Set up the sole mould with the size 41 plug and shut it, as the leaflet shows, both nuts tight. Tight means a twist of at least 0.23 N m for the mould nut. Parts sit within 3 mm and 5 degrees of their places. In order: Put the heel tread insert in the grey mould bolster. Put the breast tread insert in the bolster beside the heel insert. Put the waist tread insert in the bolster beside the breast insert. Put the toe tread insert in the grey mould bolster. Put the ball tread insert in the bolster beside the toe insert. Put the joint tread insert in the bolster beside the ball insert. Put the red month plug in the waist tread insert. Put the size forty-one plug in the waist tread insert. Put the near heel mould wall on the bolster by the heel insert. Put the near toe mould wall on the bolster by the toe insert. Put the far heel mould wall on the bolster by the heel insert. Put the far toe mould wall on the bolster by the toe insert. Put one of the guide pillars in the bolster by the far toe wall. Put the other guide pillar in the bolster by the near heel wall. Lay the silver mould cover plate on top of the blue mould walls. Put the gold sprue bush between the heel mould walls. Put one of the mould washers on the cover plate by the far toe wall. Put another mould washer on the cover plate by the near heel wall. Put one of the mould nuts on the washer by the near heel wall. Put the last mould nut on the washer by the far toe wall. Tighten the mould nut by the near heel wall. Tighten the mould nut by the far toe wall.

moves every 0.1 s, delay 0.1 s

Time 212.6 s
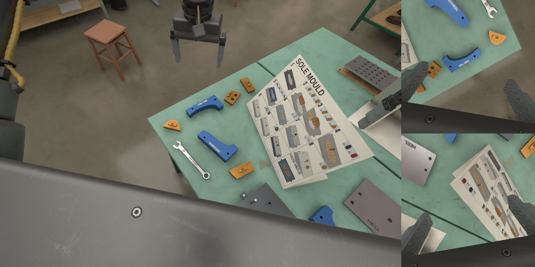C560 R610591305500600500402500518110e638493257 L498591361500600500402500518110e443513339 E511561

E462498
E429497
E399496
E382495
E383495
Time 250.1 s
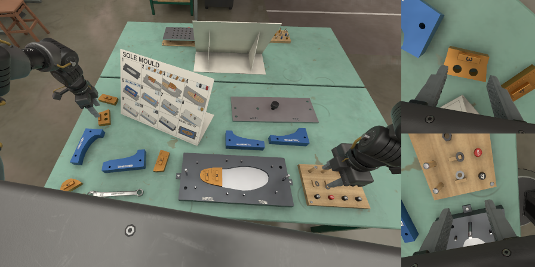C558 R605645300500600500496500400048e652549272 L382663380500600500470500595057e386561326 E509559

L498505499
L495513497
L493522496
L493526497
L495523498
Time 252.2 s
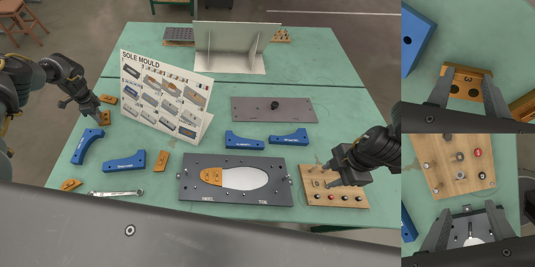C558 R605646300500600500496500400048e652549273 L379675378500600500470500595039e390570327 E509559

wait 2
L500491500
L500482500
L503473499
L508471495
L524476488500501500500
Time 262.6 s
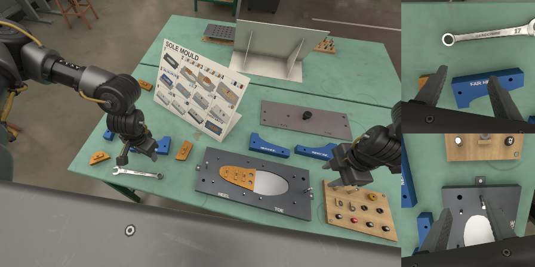C558 R605645300500600500496500400048e652548273 L446653321500600500407500537058e389556329 E509559

L436508511500471500500
L436510512500471500500
L437512512500471501500
L437514512500471501500e464498460
L441515511500473500500
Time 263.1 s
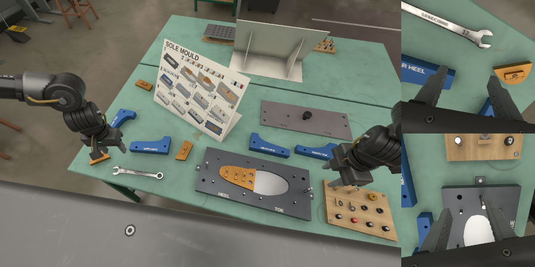C558 R605645300500600500496500400048e652548273 L414658326500600500401500487058e364556306 E509559

L446514510501476500500
L459511507501482500500
L472508505500488501500
L487504503500494501500
hold
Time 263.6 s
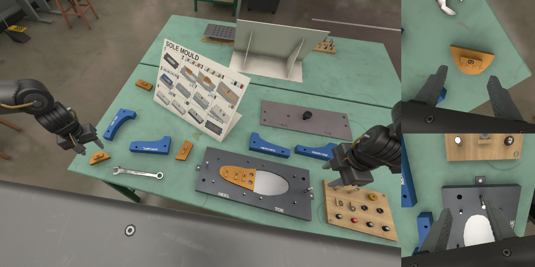C558 R605645300500600500496500400048e652548273 L393663330500600500410500457058e357557297 E509559

hold
hold
hold
L502505498
L505512495
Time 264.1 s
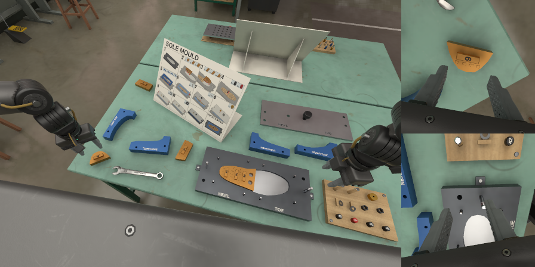C558 R605645300500600500496500400048e652548273 L392664330500600500411500455058e357557296 E509559

L506521493500501500500
L505525494
L503522496
L501515498
L500507499
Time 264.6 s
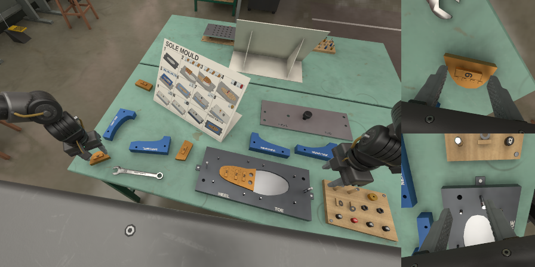C558 R605645300500600500496500400048e651548273 L394673327500600500410500456058e359562299 E509559

hold
L500500500
L500500500500500499460
L500500500500500499460
L500500500500500500460
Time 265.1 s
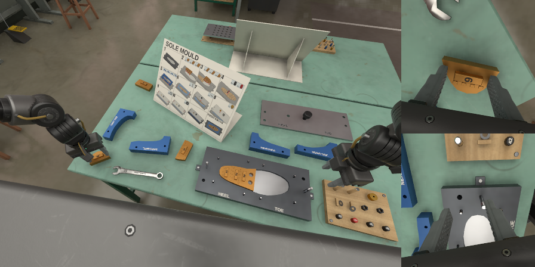C558 R605645300500600500496500400048e651548273 L394675327500600500410500456058e359563299 E509559

L501500500500500500460
L501500500500500500460
hold
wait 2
L500494500e499494500
L500487500e497491498
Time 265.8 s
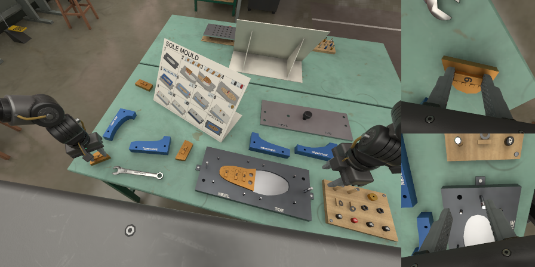C558 R605645300500600500496500400048e652548273 L394675327500600500410500456039e359562299 E509559

L500476500e494487494
L500470500e493486492
L500472500
L500481500
L500491500
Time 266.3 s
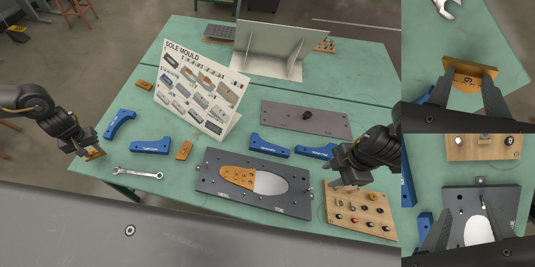C558 R605645300500600500496500400048e651548273 L394664327500600500410500456039e357557296 E509559

L500497500
L500499500
hold
hold
B500500496
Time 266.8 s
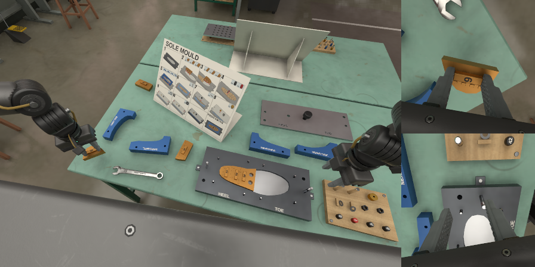C558 R605645300500600500496500400048e652548273 L394662327500600500410500456039e356556295 E509559

B500500485
B500500468
R502500499 L502499501 B500500452
L503499501500501501500 B500500441
R502501498 B500500433
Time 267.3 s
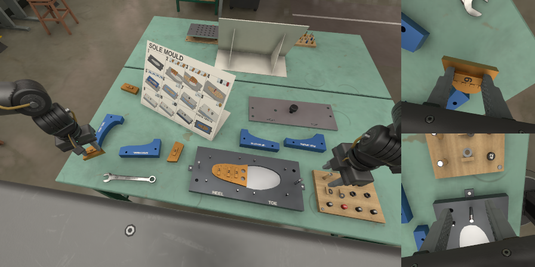C558 R606645300500600500496500400048e652548272 L395662328500600500410500456039e357556296 E509559

B500500431
B500500434
B500500441
B500500451
B500500465
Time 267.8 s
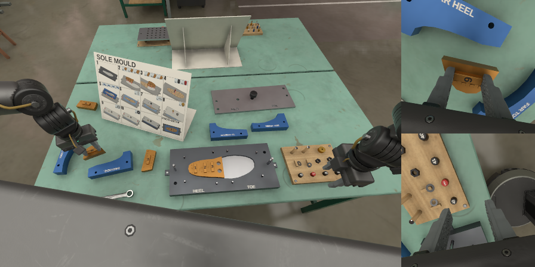C558 R606645299500600500496500400048e651548275 L394662328500600500410500456039e355556293 E509559

R499499501 B500500482
L499500499 B500500489
R498499501 L498500498 B500500481
R500500500 L499499499 B500500468
L502498501 B500500463
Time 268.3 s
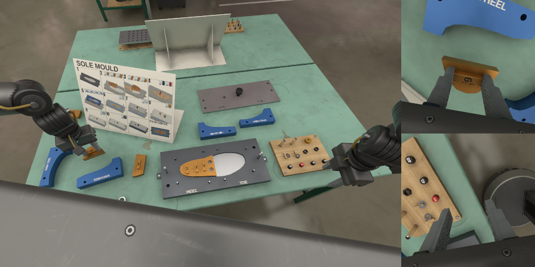C558 R606645300500600500496500400048e653548273 L395662327500600500410500456039e357556295 E509559

L503498501 B500500473
hold
L497501499
R496498500
L498500499
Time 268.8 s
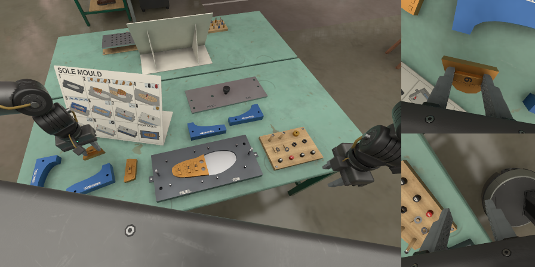C558 R605645300500600500496500400048e652548272 L394662327500600500410500456039e356556296 E509559

hold
hold
hold
hold
hold
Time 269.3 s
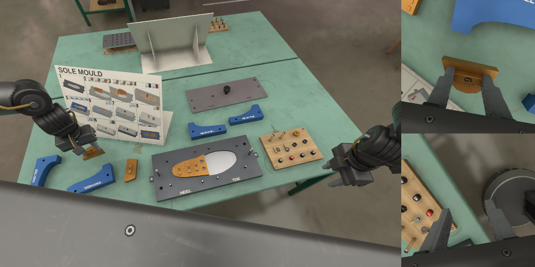C558 R605645300500600500496500400048e651548273 L394662327500600500410500456039e356556295 E509559

L507497500500503500500
L518494499500507500500
L535489499500513500500
L548486499500517500500
L559484500500521500500
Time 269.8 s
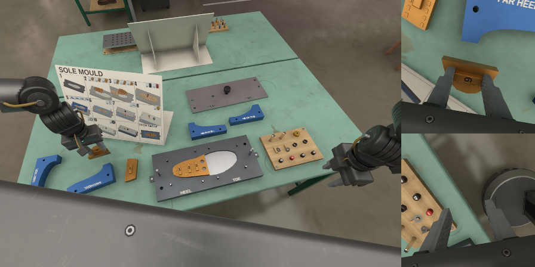C558 R605645300500600500496500400048e652548273 L406658327500600500404500471039e361556303 E509559

L563485499500523500500e539497546
L564486499499524500500e547494549
L564488499499524500500
L565490499500525500500
L565493498500525500500
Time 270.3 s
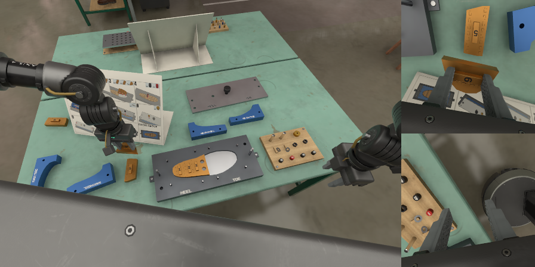C558 R605645300500600500496500400048e652548273 L435652327500600500400500508039e379554322 E509559

L565495498500524500500e565498536
L564497498500524500500
L565498499500524499500
L566500498500525499500
L565503498500524499500
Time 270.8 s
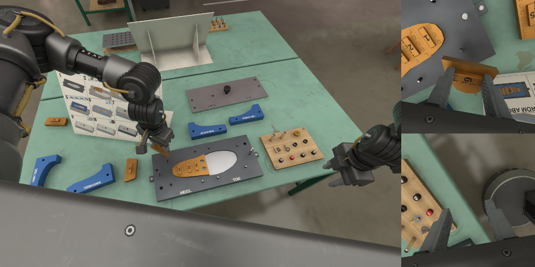C558 R605645300500600500496500400048e651548273 L471650327500600500415500553039e418555340 E509559

L565505498500524500500e569505507
L565507499500524500500e570503502
L565509499500524500500
L565511498500524499500
L563511498501524499500
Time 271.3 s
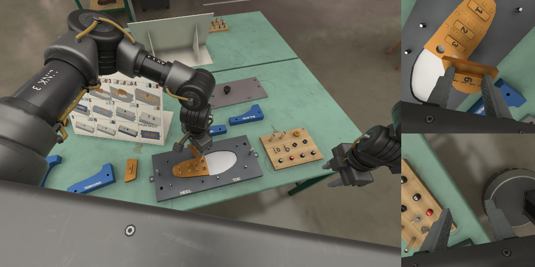C558 R605645300500600500496500400048e651548273 L500654327499600499441500581039e445558342 E509559

L560512498501524499500
L556511499501522499500e555504483
L543508499500516499500e542501485
L528504500500510500500
L512502500
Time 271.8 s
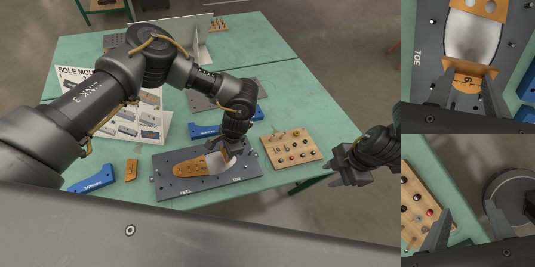C558 R605645300500600500496500400048e651548273 L527660326500600499472501596039e473561335 E509559

L503501501501502499500
hold
L498499501500500500500
L499499500
hold
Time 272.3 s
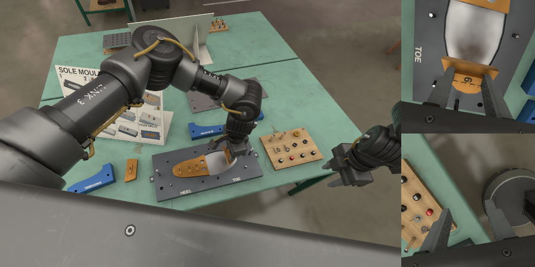C558 R605645300500600500496500400048e652548273 L529660327500600500475500597039e476562334 E509559

L500502500
L500507500
L500514500
L500519500500499501500
L500519500
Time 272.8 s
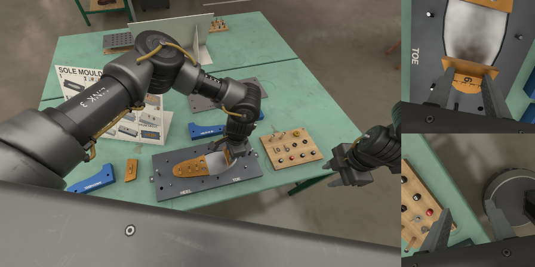C558 R605645300500600500496500400048e652548273 L529665327499600499475500597039e477565333 E509559

L500514499
L500509499
hold
hold
hold
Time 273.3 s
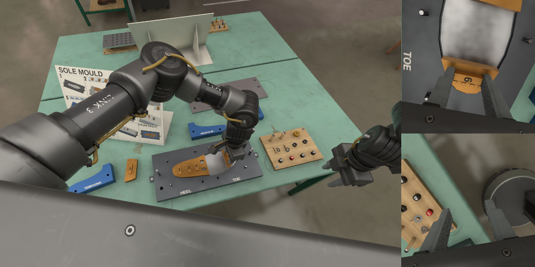C558 R605645300500600500496500400048e652548273 L529670327499600500474500597039e478569332 E509559

L504500501
L507502503
L507502502
L503501501500500500510
L500500500500500500509
hold
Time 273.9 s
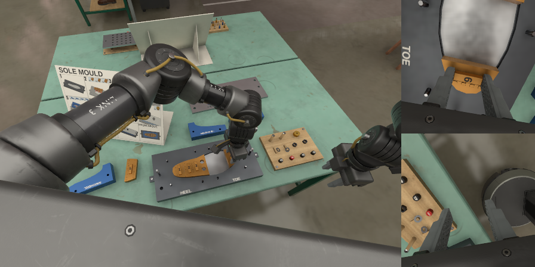C558 R605645300500600500496500400048e651548273 L531670327499600499474500597049e480569331 E509559

hold
L500500500
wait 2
L500492500
L498484500500500500510
L490480502
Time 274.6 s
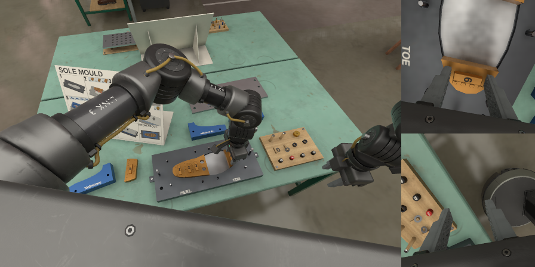C558 R605645300500600500496500400048e651548273 L531669327499600499474500597048e480569331 E509559

L479481504500501500500
L463486506500502500500e466485517
L450492508500502500500e454487519
L442496507500502500500e448490518
L442496505500502500500e445491515
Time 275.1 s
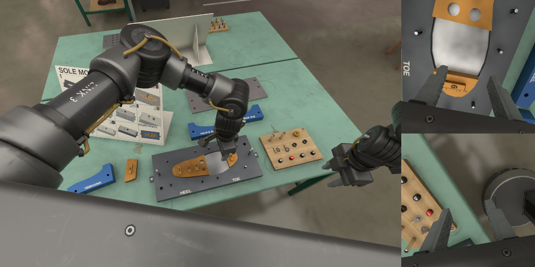C558 R605645300500600500496500400048e651548273 L515661330499600500476500597058e461561339 E509559

L443495502500503500500e447492511
L442495500e445492508
L442496498499502500500e446494504
L442497496499502500500e445494501
L442500493500503500500e445495498
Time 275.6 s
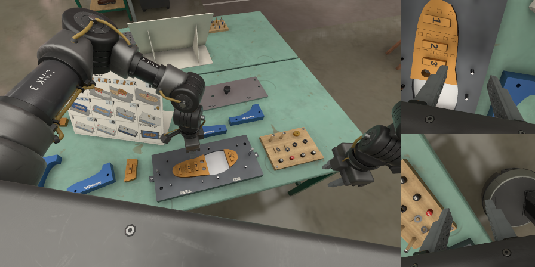C558 R605645300500600500496500400048e651548273 L489659330500600500480500598058e439557343 E509559

L442503491500503500500
L442504488
L444505486500502501500
L445506484500503501500
L445506482e440512476
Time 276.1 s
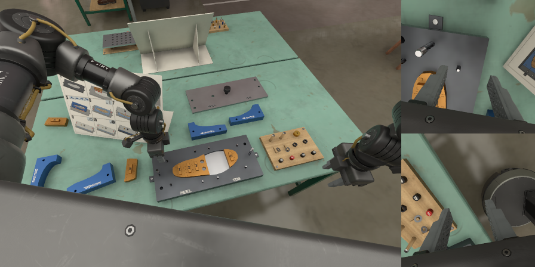C558 R605645300500600500496500400048e652548273 L460660325500600500484500599058e411557339 E509559

L446506480500502500500e439511471
L449506480500502500500
L461504484500502500500
L475502489
L489501494
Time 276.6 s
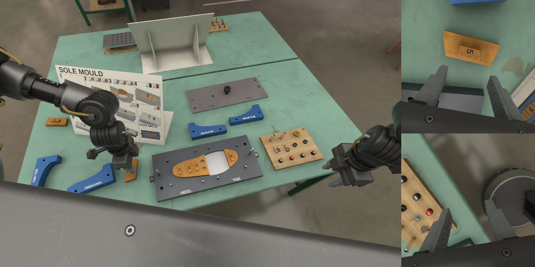C558 R606645300500600500496500400048e652548273 L434663315500600500488500599058e382561324 E509559

hold
hold
hold
hold
L498506501
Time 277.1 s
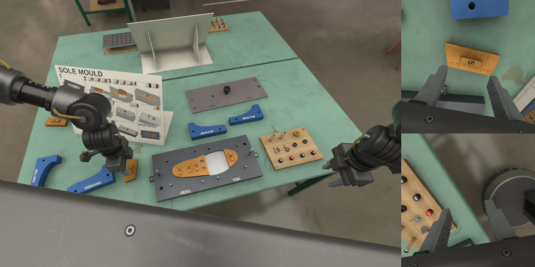C558 R605645300500600500496500400048e652548273 L432663314500600500488500599058e381561323 E509559

L496512501500501500500e494511494
L494521501e492520490
L494525501e494522490
L496522501
L499515500
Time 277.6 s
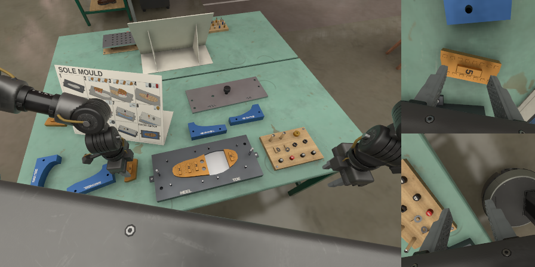C558 R605645300500600500496500400048e652548273 L430670314500600500489500599058e379567320 E509559

L501507500
hold
hold
L500500500500500500460
L500500500500500500460
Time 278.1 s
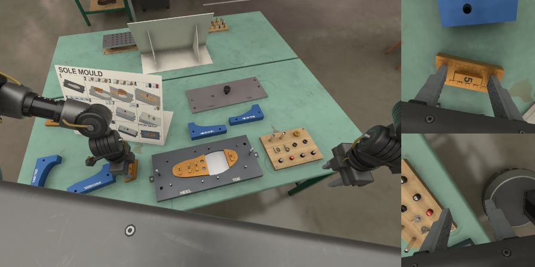C558 R605645300500600500496500400048e651548273 L430675314500600500489500599058e379570319 E509559

L500500500500500500460
L500500500500500500460
L500500500500500500460
hold
hold
hold
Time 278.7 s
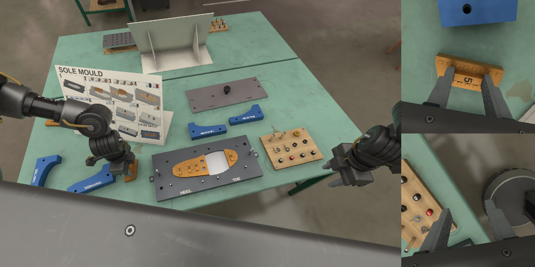C558 R605645300500600500496500400048e652548273 L430675314500600500489500599039e379570319 E509559

L500491500
L500482500
L503474502
L507472506
L520475516500499500500
L533481526500498500500
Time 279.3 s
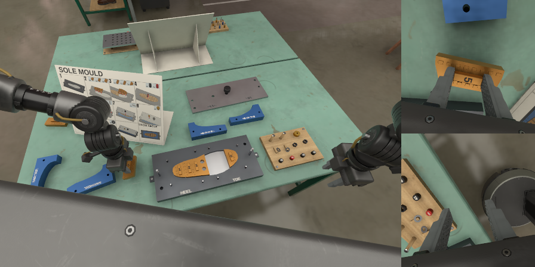C558 R605645300500600500496500400048e652548273 L432665316500600500489500599039e381564322 E509559

L544487532500498500500e545488531
L548489532500498500500
L553490529500498500500
L554492524500497500500
L556495518501497500500
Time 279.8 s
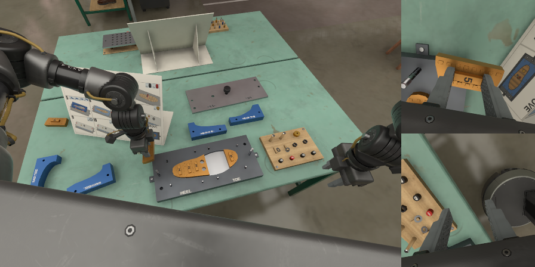C558 R605645300500600500496500400048e651548273 L455659331500600499485500599039e405560336 E509559

L556498514501497500500
L558500508e557503512
L559501503500498500500e558504508
L559501497500497499500e559505504
L559501492500497499500e556505501
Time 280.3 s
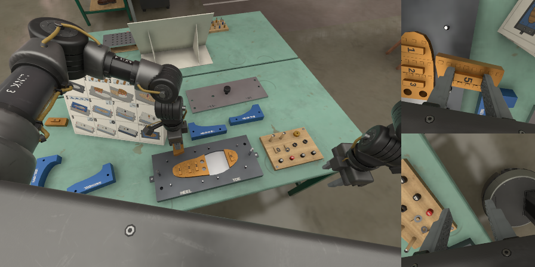C558 R605646300500600500496500400048e651548273 L483659336499600500481500598039e433562342 E509559

L557501486501498499500
L556501482501498500500
L553501478500497500500
L550501476
L537501480
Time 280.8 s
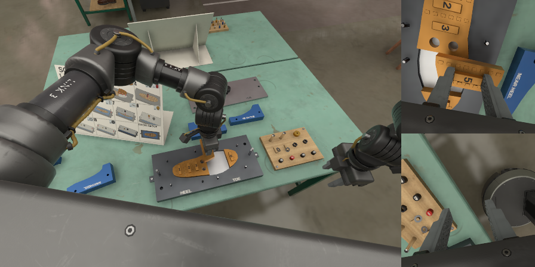C558 R605645300500600500496500400048e651548273 L512659329500600500476500597039e460566339 E509559

L525501486500499500500
L511500493
hold
hold
hold
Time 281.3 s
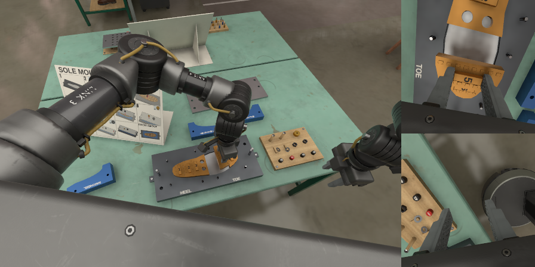C558 R605645300500600500496500400048e651548273 L521660324499600500475500597039e467567336 E509559

L500499500
L500503500502500500500
L500511501505500501500
L500516501506500501500e510506495
L500515501
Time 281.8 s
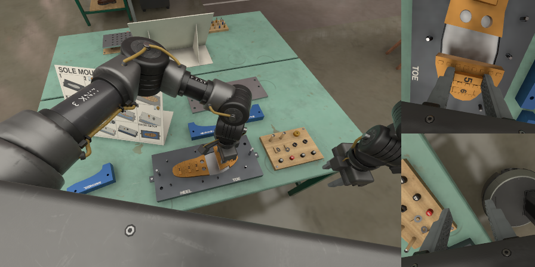C558 R605645300500600500496500400048e652548273 L521664324498600505475495597039e470569335 E509559

L500510500
L499505500
hold
hold
hold
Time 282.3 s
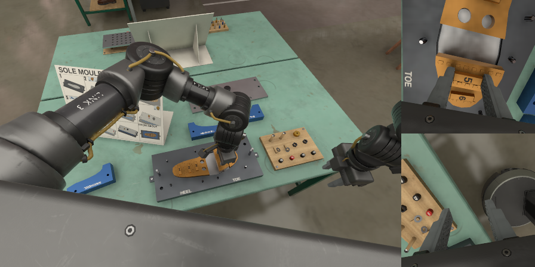C558 R605645300500600500496500400048e652548273 L521667324499600506475494597039e470570335 E509559

L501503499
L501506499
L500505497
L500502496
L500501497497500500500
L500502500495500499500
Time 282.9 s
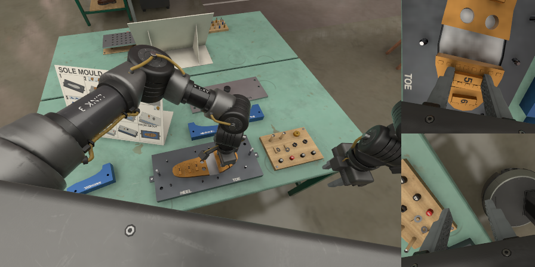C558 R605645300500600500496500400048e651548273 L521669323499600506475494597039e470572334 E509559

L500502501495500499500
L501501502497500499500
L502501502
L503501502
hold
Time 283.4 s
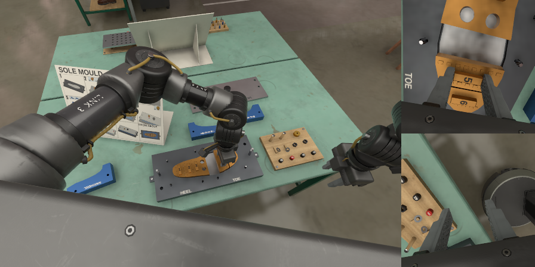C558 R605645300500600500496500400048e652548273 L522670324500600500475500597039e469573334 E509559

L501500500
hold
hold
L500500500500500500510
L500500500500500500509
hold
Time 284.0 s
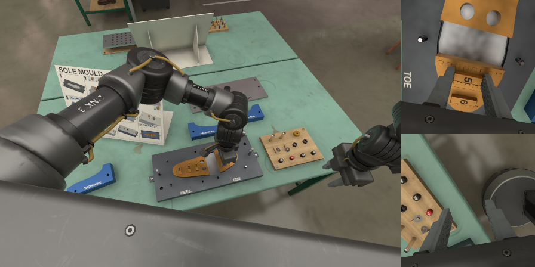C558 R605645300500600500496500400048e652548273 L522670324500600500475500597043e469573334 E509559

hold
hold
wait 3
L500493500
L500486500
L500482500
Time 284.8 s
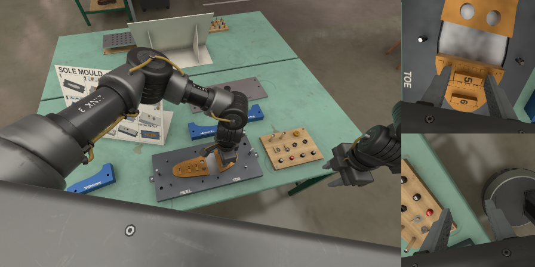C558 R605645300500600500496500400048e651548273 L522669324500600500475500597048e469573334 E509559

L499484500
L499489500
hold
hold
L500500500
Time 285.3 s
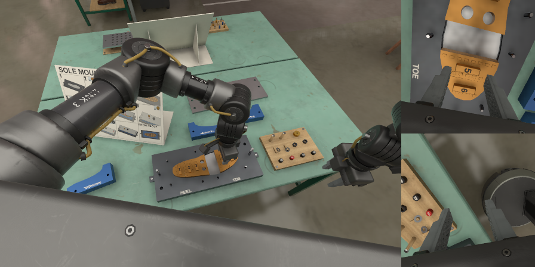C558 R605645300500600500496500400048e651548273 L522663324500600500475500597048e469569336 E509559

hold
B504500503
B516500511
B531501522
B544501531
R499502507 B551502535
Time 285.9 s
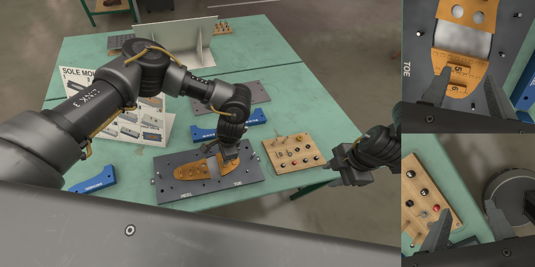C558 R605645301500600501496501400048e651548279 L522662325499600501475499597048e468569340 E509559

L499502503 B551502535
R499499500 B543501530
R499498496 B530501520
B514500509
R500498494 B503500492
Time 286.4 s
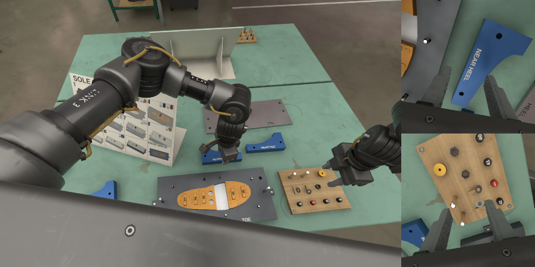C558 R605645299500600499496499400048e651548271 L522663323500600499475501597048e469569334 E509558

B499500473
L502499498 B499500457
R502501500 B500500451
B500500456
R500500500 B500500471
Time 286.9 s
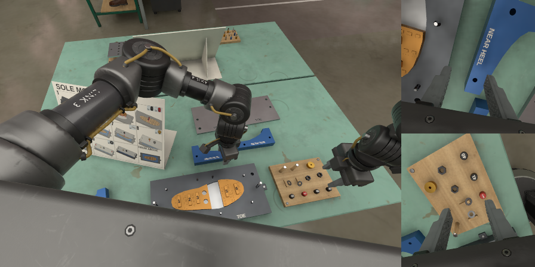C558 R605645300500600500496500400048e651548273 L522663324500600500475500597048e469569336 E509559

hold
R497498500 L497499500
R497499502
hold
hold
